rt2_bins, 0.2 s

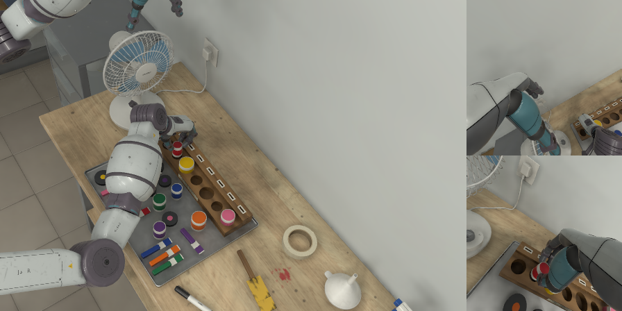R 849 13 102, 0 0 -100, 100 -2 0, 26, tips 21 35 153, 34 80 154, 9 81 154. L 817 92 581, 0 0 -100, -100 0 0, 119, tips 21 14 152, 30 -130 154, 6 -130 154. Base. Camera 283 -814 1371, 44 43 -79, 79 -60 12

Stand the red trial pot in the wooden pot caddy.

0 128 128 123 128 126 128 232 128 128 128 128 128 128 128 128 128 128 128 128 128 128 128 0 128 128 128 128 128 128 128 128 128 128 128 128
